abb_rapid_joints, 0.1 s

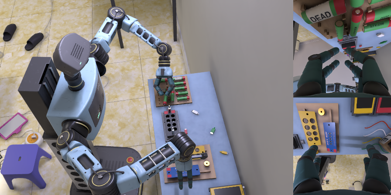R joints 116 49 -113 94 -73 86 -60, 502 -247 154, 0 0 -100, 19 -98 0, 112, tips 19 -66 131, 19 66 131, -19 66 131, -19 -66 131. L joints 108 86 -125 119 -45 53 2, 387 200 82, 3 -77 -64, 99 -6 12, 14, tips 19 16 131, 19 -15 130, -19 -14 130, -19 15 130. Torso joints 619. Base. Camera 531 -813 1411, -14 59 -80, 99 11 -9
T_ROB_R: MoveAbsJ [116.5,49.2,-113.0,94.3,-73.3,86.4,-59.7], vmax, fine, tool0;
T_ROB_R: g_MoveTo 111.7;
T_ROB_R: Set_thumb [18.6,-65.9,131.1];
T_ROB_R: Set_index [18.6,65.7,131.2];
T_ROB_R: Set_middle [-18.6,65.7,131.2];
T_ROB_R: Set_ring [-18.6,-65.7,131.2];
T_ROB_L: MoveAbsJ [108.4,85.6,-124.9,118.6,-45.4,52.8,2.5], vmax, fine, tool0;
T_ROB_L: g_MoveTo 14.1;
T_ROB_L: Set_thumb [18.6,15.8,130.9];
T_ROB_L: Set_index [18.6,-14.5,130.5];
T_ROB_L: Set_middle [-18.6,-14.5,130.5];
T_ROB_L: Set_ring [-18.6,14.6,130.4];
Set_torso [619.1];
Set_base [0.0,0.0,0.0];

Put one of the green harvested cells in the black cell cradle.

T_ROB_R: Set_thumb [18.6,-65.8,131.2];
T_ROB_L: MoveAbsJ [108.4,85.5,-124.8,118.7,-45.4,52.8,2.5], vmax, fine, tool0;
T_ROB_L: g_MoveTo 16.9;
T_ROB_L: Set_thumb [18.6,16.7,131.2];
T_ROB_L: Set_index [18.6,-16.4,131.1];
T_ROB_L: Set_middle [-18.6,-16.4,131.1];
T_ROB_L: Set_ring [-18.6,16.5,131.1];
Set_base [-0.1,0.1,0.0];
